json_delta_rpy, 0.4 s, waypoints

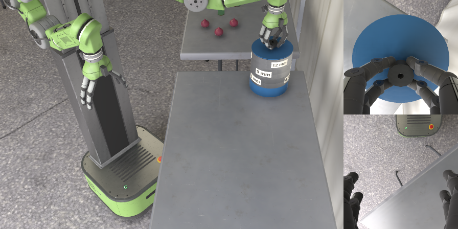R 343 -183 319, 0 0 -100, 0 100 0, 126, tips 18 -74 147, 18 74 147, -18 74 147, -18 -74 147. L 520 529 224, 0 0 -100, 38 93 0, 15, tips 19 15 145, 18 -16 145, -18 -16 146, -18 15 145. Base. Camera 1269 -616 1132, -57 44 -69, 68 73 -10

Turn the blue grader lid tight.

{"right": {"position": {"x": -0.4, "y": -0.4, "z": 0.0}}, "left": {"position": {"x": -0.4, "y": -0.3, "z": 0.9}, "rotation": {"roll": 0.2, "pitch": -0.2, "yaw": -53.4}, "grip": 0.00, "thumb": {"thumb_x": -0.8, "thumb_y": -8.2, "thumb_z": -3.5}, "index": {"index_x": 0.0, "index_y": 12.1, "index_z": -4.4}, "middle": {"middle_x": 0.0, "middle_y": 13.5, "middle_z": -5.7}, "ring": {"ring_x": 0.0, "ring_y": -14.0, "ring_z": -6.0}}, "base": {"forward": -0.1, "left": 0.0, "turn_left": 0.0}}
